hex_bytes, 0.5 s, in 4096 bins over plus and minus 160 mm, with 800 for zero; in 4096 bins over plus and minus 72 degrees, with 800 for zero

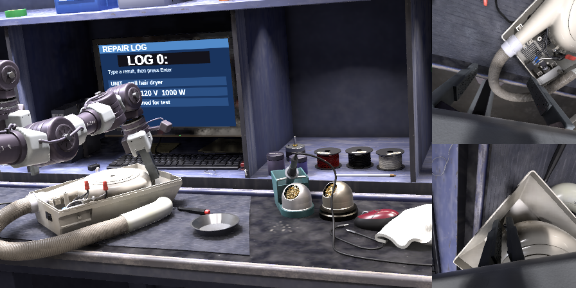R -206 526 1785, 25 97 3, 2 3 -100, 11. L -524 429 1653, 0 100 0, 93 0 -37, 104. Camera 1507, -2 24 97, 100 10 0

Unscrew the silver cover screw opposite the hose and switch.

8088108068027FD80CFFF801800800800800800000
